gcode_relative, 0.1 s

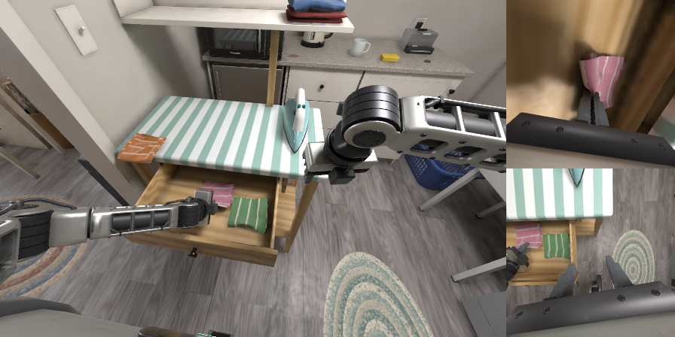R 407 -102 1018, 30 0 -95, 18 -98 5, 54. L 460 219 737, 63 -1 -77, 77 -1 63, 3. Base. Head 9 49. Camera 117 12 1355, 65 10 -75, 15 -99 0

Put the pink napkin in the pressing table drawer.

T2 G91 G1 X-1.1 Y0.3 Z-1.1 A0.1 B0.7 C0.0 S5.1
